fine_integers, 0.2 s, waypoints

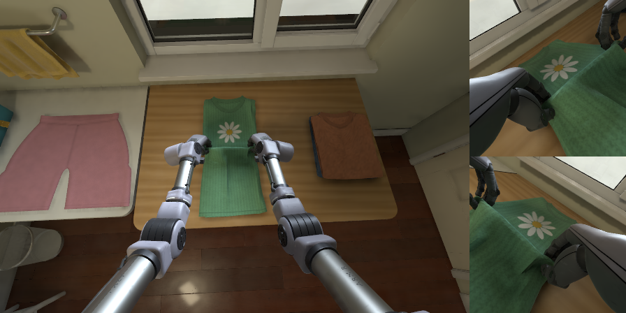R 591 -97 38, -2 22 -98, 95 30 4, 1, tips 16 44 120, 22 60 125, 5 61 125, -12 60 120, -30 57 109. L 593 112 38, -2 -21 -98, -95 31 -5, 2, tips 16 -43 121, 22 -60 125, 5 -61 125, -12 -59 120, -30 -56 109. Base. Camera 216 -2 921, 36 -1 -93, -4 -100 0
59145,-9650,3807,-17610,-24084,-2431,139,1631,4414,12048,2159,5992,12526,500,6114,12450,-1198,6034,12046,-3012,5686,10930,59290,11154,3754,17508,-24210,2415,216,1613,-4322,12143,2162,-6016,12503,500,-6059,12501,-1184,-5884,12049,-2994,-5597,10888,0,0,0

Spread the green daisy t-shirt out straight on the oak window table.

58943,-9702,6016,-17502,-23947,-2742,0,1934,6645,10925,1965,4144,11790,500,5302,12120,-1199,5847,12049,-3025,5649,10930,59095,11319,5964,17396,-24061,2710,0,1917,-6801,10847,1962,-4116,11803,500,-5083,12106,-1185,-5698,12053,-3029,-5665,10890,6,0,-1
